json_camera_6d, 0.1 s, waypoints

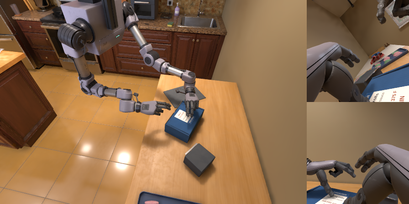R 63 36 917, 82 24 53, 57 -17 -80, 68, tips 15 5 124, 24 89 125, 5 89 125, -11 40 66, -27 38 59. L 213 74 954, -5 100 -2, 6 2 100, 89, tips 14 4 125, 25 -100 125, 5 -100 125, -11 -40 66, -27 -38 59. Base. Camera 858, 0 -71 -71
{"right": {"position": [0.063, 0.036, 0.917], "rotation": [0.102, -0.957, 0.272, 0.569, -0.168, -0.805], "gripper": 0.068, "thumb": [0.015, 0.005, 0.124], "index": [0.024, 0.089, 0.125], "middle": [0.005, 0.089, 0.125], "ring": [-0.011, 0.040, 0.066], "little": [-0.027, 0.038, 0.059]}, "left": {"position": [0.213, 0.074, 0.954], "rotation": [-0.997, -0.052, 0.057, 0.056, 0.019, 0.998], "gripper": 0.089, "thumb": [0.014, 0.004, 0.125], "index": [0.025, -0.100, 0.125], "middle": [0.005, -0.100, 0.125], "ring": [-0.011, -0.040, 0.066], "little": [-0.027, -0.038, 0.059]}, "base": [0.000, 0.000, 0.000]}

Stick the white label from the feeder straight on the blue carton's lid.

{"right": {"position": [0.062, 0.037, 0.916], "rotation": [0.102, -0.956, 0.274, 0.563, -0.172, -0.808], "gripper": 0.069, "thumb": [0.015, 0.004, 0.124], "index": [0.024, 0.089, 0.125], "middle": [0.005, 0.089, 0.125], "ring": [-0.011, 0.040, 0.066], "little": [-0.027, 0.038, 0.059]}, "left": {"position": [0.208, 0.080, 0.956], "rotation": [-0.998, -0.049, 0.048, 0.047, 0.034, 0.998], "gripper": 0.090, "thumb": [0.015, 0.006, 0.125], "index": [0.025, -0.100, 0.125], "middle": [0.005, -0.100, 0.125], "ring": [-0.011, -0.040, 0.065], "little": [-0.027, -0.038, 0.058]}, "base": [0.000, 0.000, 0.001]}
